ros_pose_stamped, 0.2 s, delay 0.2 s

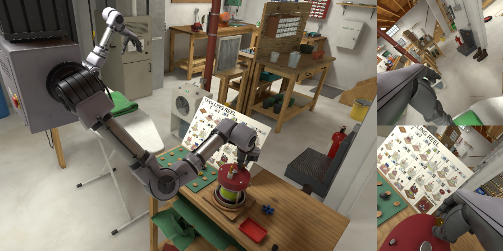R 555 -464 158, -1 -1 -100, 97 22 -2, 21, tips 16 29 124, 22 65 125, 5 65 124, -12 42 56, -28 40 51. L 593 424 415, 0 0 -100, -100 0 0, 96, tips 15 12 123, 26 -105 124, 5 -106 125, -16 -106 122, -40 -102 103. Base. Camera -188 -869 805, 61 61 -51, 73 -68 7
right_pose: {position: {x: 0.5553, y: -0.4642, z: 0.1575}, orientation: {x: -0.623, y: -0.782, z: 0.009, w: 0.001}}
right_gripper: {position: 0.0211}
right_thumb: {thumb_x: 0.0155, thumb_y: 0.0289, thumb_z: 0.1240}
right_index: {index_x: 0.0221, index_y: 0.0652, index_z: 0.1250}
right_middle: {middle_x: 0.0050, middle_y: 0.0648, middle_z: 0.1242}
right_ring: {ring_x: -0.0117, ring_y: 0.0418, ring_z: 0.0564}
right_little: {little_x: -0.0277, little_y: 0.0398, little_z: 0.0508}
left_pose: {position: {x: 0.5925, y: 0.4244, z: 0.4154}, orientation: {x: 0.707, y: -0.707, z: 0.000, w: 0.000}}
left_gripper: {position: 0.0960}
left_thumb: {thumb_x: 0.0150, thumb_y: 0.0120, thumb_z: 0.1231}
left_index: {index_x: 0.0259, index_y: -0.1054, index_z: 0.1244}
left_middle: {middle_x: 0.0050, middle_y: -0.1062, middle_z: 0.1253}
left_ring: {ring_x: -0.0161, ring_y: -0.1064, ring_z: 0.1217}
left_little: {little_x: -0.0397, little_y: -0.1020, little_z: 0.1032}
base: {forward: 0.0000, left: 0.0000, turn_left: 0.000}

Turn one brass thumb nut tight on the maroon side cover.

right_pose: {position: {x: 0.5544, y: -0.4672, z: 0.1566}, orientation: {x: -0.222, y: -0.975, z: 0.003, w: 0.002}}
right_gripper: {position: 0.0225}
right_thumb: {thumb_x: 0.0139, thumb_y: 0.0282, thumb_z: 0.1244}
right_index: {index_x: 0.0221, index_y: 0.0642, index_z: 0.1250}
right_middle: {middle_x: 0.0050, middle_y: 0.0648, middle_z: 0.1252}
right_ring: {ring_x: -0.0117, ring_y: 0.0398, ring_z: 0.0664}
right_little: {little_x: -0.0267, little_y: 0.0378, little_z: 0.0598}
left_pose: {position: {x: 0.5927, y: 0.4245, z: 0.4153}, orientation: {x: 0.707, y: -0.707, z: 0.000, w: 0.000}}
left_thumb: {thumb_x: 0.0150, thumb_y: 0.0119, thumb_z: 0.1231}
base: {forward: 0.0001, left: -0.0001, turn_left: 0.000}
